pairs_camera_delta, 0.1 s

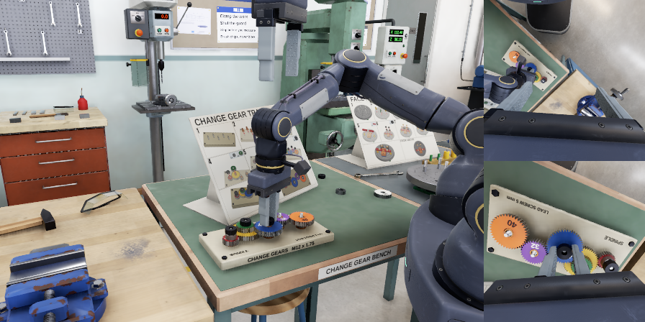R 63 134 874, -1 96 29, -62 22 -75, 25. L 61 -142 584, -1 96 29, -42 26 -87, 110. Base. Camera 449, 1 -96 -29

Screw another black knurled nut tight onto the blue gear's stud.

R: position x=+0 y=-1 z=+0 rotation rx=+0.0 ry=+26.8 rz=+8.0 grip=-25 | L: position x=+0 y=+0 z=+0 rotation rx=-0.1 ry=+0.0 rz=+0.0 | base forward=+0 left=+0 turn_left=+0.0
